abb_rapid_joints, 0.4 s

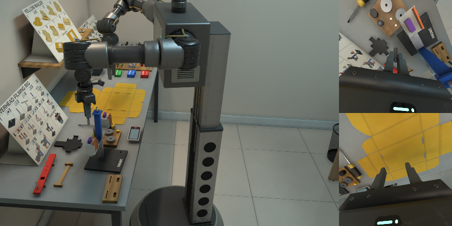R joints 97 69 -124 129 -66 -15 -13, 340 -420 188, 0 0 -100, -36 -93 0, 53. L joints 92 5 -110 100 -70 -2 28, 458 41 203, 0 -1 -100, -39 92 -1, 11. Torso joints 863. Base. Camera 338 1418 1002, -16 -85 -50, -99 16 4
T_ROB_R: MoveAbsJ [97.1,69.0,-124.3,128.6,-65.9,-14.8,-13.4], vmax, fine, tool0;
T_ROB_R: g_MoveTo 52.6;
T_ROB_L: MoveAbsJ [91.7,4.7,-109.9,100.3,-69.9,-2.0,28.3], vmax, fine, tool0;
T_ROB_L: g_MoveTo 10.8;
Set_torso [862.5];
Set_base [0.0,0.0,0.0];

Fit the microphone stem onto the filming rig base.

T_ROB_R: MoveAbsJ [97.2,69.0,-124.3,128.6,-66.0,-14.7,-13.4], vmax, fine, tool0;
T_ROB_L: MoveAbsJ [98.2,9.2,-110.0,122.5,-69.7,-2.8,70.5], vmax, fine, tool0;
T_ROB_L: g_MoveTo 0.0;
Set_torso [861.3];
